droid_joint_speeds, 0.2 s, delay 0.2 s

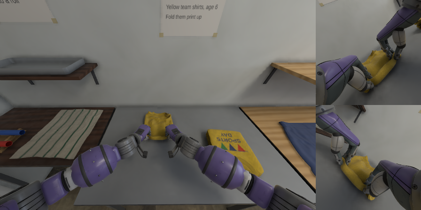R joints 48 33 -55 98 -3 -38 50, 538 -60 24, 35 13 -93, 86 34 37, 1, tips 16 34 125, 21 50 126, 2 50 126, -13 48 122. L joints 51 34 -60 98 -5 -38 55, 538 58 24, 35 -14 -93, -86 34 -38, 3, tips 15 -34 125, 22 -52 126, 3 -52 126, -13 -48 122. Torso joints 448. Base. Head 0 40. Camera 164 0 582, 77 0 -64, 0 -100 0

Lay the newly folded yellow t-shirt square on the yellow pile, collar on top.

[0.02, 0.04, 0.01, 0.11, 0.05, -0.09, -0.02, 1.00, 0.000, 0.000, 0.000, 0.000, 0.000, 0.000, 0.001, -0.007, -0.001, 0.000, 0.000, 0.000, 0.03, 0.04, 0.00, 0.09, 0.07, -0.07, -0.03, 1.00, 0.000, 0.000, 0.000, 0.000, 0.000, 0.000, 0.000, 0.000, 0.000, 0.000, 0.000, 0.000, 0.000, 0.000, 0.000, 0.00, 0.00, 0.00]
